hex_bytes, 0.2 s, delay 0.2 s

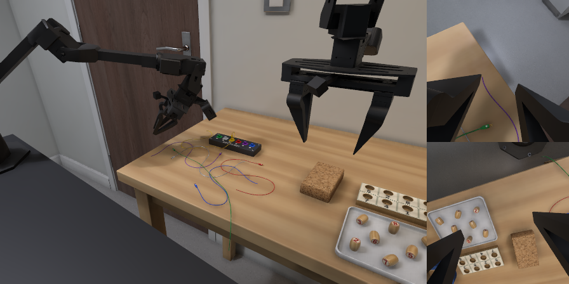R 162 176 340, 1 100 -1, -81 1 59, 66. L -161 308 677, -59 80 -10, -16 0 99, 34. Camera 383, -1 46 89, 100 2 0

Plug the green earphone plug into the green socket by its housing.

80080080080080080000078981280661380BAA06D2
